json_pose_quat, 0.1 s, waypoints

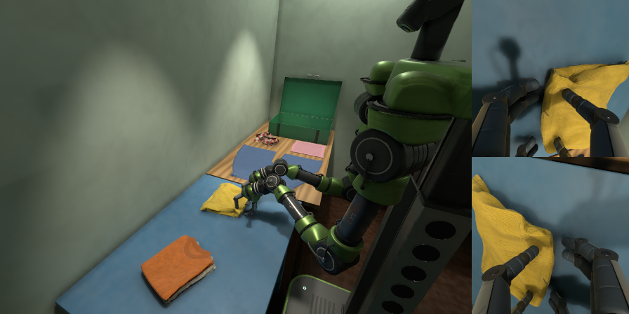R 531 -126 32, 33 8 -94, -88 -34 -34, 34, tips 0 -27 145, 12 25 146, -12 25 146. L 519 -4 32, 34 3 -94, 94 9 34, 35, tips 0 27 145, 12 -25 146, -12 -25 147. Base. Camera 210 761 742, 37 -81 -46, -90 -43 2
{"right": {"position": [0.531, -0.126, 0.032], "rotation": [0.129, -0.811, 0.559, -0.116], "gripper": 0.034, "thumb": [0.000, -0.027, 0.145], "index": [0.012, 0.025, 0.146], "middle": [-0.012, 0.025, 0.146]}, "left": {"position": [0.519, -0.004, 0.032], "rotation": [0.116, 0.661, 0.730, 0.128], "gripper": 0.035, "thumb": [0.000, 0.027, 0.145], "index": [0.012, -0.025, 0.146], "middle": [-0.012, -0.025, 0.147]}, "base": [0.000, 0.000, 0.000]}

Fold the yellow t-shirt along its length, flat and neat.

{"right": {"position": [0.526, -0.128, 0.052], "gripper": 0.035, "middle": [-0.012, 0.026, 0.146]}, "left": {"position": [0.519, -0.004, 0.052], "rotation": [0.114, 0.662, 0.730, 0.128], "thumb": [0.000, 0.026, 0.145], "index": [0.012, -0.026, 0.146]}}
